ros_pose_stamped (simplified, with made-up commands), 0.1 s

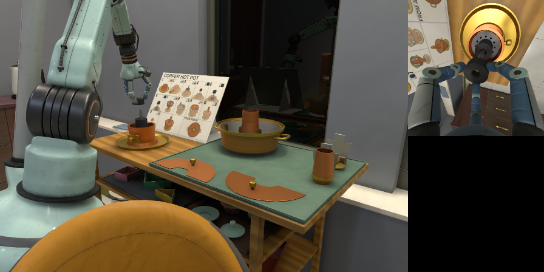R 327 478 191, 20 14 -97, -97 20 -17, 45, tips 0 -30 146, 26 15 146, -26 15 146. Base. Camera -163 -704 389, 55 79 -28, 82 -57 -1
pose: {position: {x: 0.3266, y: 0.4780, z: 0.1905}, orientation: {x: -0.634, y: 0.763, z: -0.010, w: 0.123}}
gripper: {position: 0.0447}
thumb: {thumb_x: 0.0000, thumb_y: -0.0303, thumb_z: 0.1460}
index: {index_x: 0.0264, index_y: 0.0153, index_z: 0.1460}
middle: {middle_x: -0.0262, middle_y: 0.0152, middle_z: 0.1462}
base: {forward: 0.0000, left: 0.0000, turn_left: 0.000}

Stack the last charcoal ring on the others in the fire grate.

pose: {position: {x: 0.3276, y: 0.4754, z: 0.1888}, orientation: {x: -0.634, y: 0.763, z: -0.009, w: 0.124}}
gripper: {position: 0.0302}
thumb: {thumb_x: 0.0000, thumb_y: -0.0226, thumb_z: 0.1435}
index: {index_x: 0.0166, index_y: 0.0103, index_z: 0.1429}
middle: {middle_x: -0.0157, middle_y: 0.0090, middle_z: 0.1427}
base: {forward: -0.0001, left: 0.0001, turn_left: 0.000}
